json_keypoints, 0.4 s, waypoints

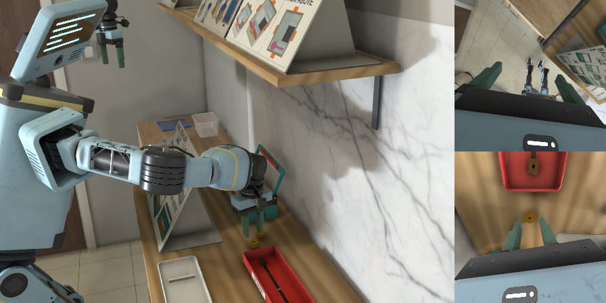R 428 -552 57, 0 1 -100, -98 21 0, 36. L 451 192 455, 0 0 -100, 0 -100 0, 110. Base. Camera -401 -1426 799, 60 70 -38, 74 -67 -5
{"right": {"points": [427.5, -552.9, 176.8, 455.6, -558.2, 56.9, 400.4, -546.4, 56.7]}, "left": {"points": [451.0, 192.5, 574.9, 451.1, 127.4, 455.0, 451.1, 257.4, 454.9]}, "base": [0.0, 0.0, 0.000]}

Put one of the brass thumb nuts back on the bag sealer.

{"right": {"points": [429.0, -551.1, 136.5, 457.1, -556.4, 16.6, 402.0, -544.6, 16.5]}, "base": [-0.1, 0.0, 0.000]}
